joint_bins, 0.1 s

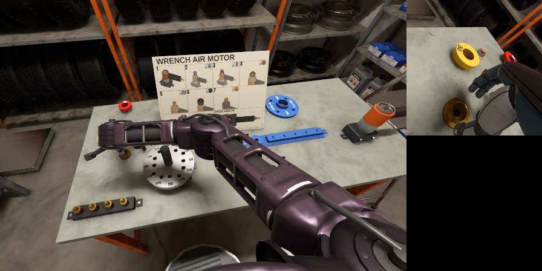R joints 68 -5 -91 65 35 -64 67, 550 167 41, 0 0 -100, 96 27 0, 47, tips 13 9 105, 20 68 105, 5 69 105, -8 34 55, -18 33 50. Torso joints 718. Base. Camera 123 -21 582, 59 -17 -79, -28 -96 0

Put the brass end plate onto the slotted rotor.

125 127 127 123 126 131 127 125 128 129 128 128 126 128 128 126 128 128 128 128 128 128 128 128 128 128 128
